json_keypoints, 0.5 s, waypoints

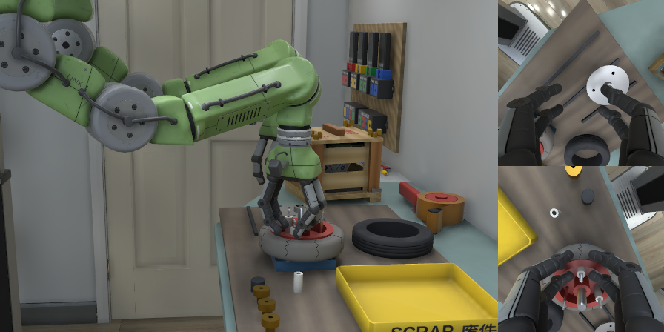R 466 -52 96, -1 1 -100, -86 51 1, 22, tips 19 -19 147, 18 19 147, -18 20 146, -18 -20 146. L 487 227 118, 0 1 -100, 72 70 0, 58, tips 18 37 147, 18 -37 147, -18 -36 146, -18 36 147. Base. Camera 275 -1089 442, 11 97 -22, 99 -11 1
{"right": {"points": [467.2, -53.2, 216.1, 484.4, -63.2, 95.9, 448.3, -41.7, 96.2], "thumb": [18.7, -18.6, 146.7], "index": [18.4, 19.5, 146.7], "middle": [-18.4, 19.6, 146.5], "ring": [-18.4, -20.2, 146.3]}, "left": {"points": [486.8, 226.7, 238.5, 514.3, 254.5, 118.6, 458.8, 200.3, 118.4], "thumb": [18.3, 36.9, 146.9], "index": [18.4, -36.7, 146.7], "middle": [-18.4, -36.2, 146.4], "ring": [-18.4, 36.3, 146.8]}, "base": [0.0, 0.0, 0.000]}

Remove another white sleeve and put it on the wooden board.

{"right": {"points": [466.8, -53.8, 210.0, 476.3, -59.0, 89.9, 456.0, -46.9, 90.1], "thumb": [18.7, -8.6, 146.7], "index": [18.4, 10.0, 146.8], "middle": [-18.4, 10.2, 146.5], "ring": [-18.4, -12.7, 146.3]}, "left": {"points": [486.8, 226.7, 238.5, 514.2, 254.4, 118.6, 458.9, 200.5, 118.3], "thumb": [18.3, 37.5, 146.6], "index": [18.4, -36.9, 146.7], "middle": [-18.4, -36.0, 146.6], "ring": [-18.4, 36.1, 146.9]}, "base": [0.0, 0.1, 0.000]}
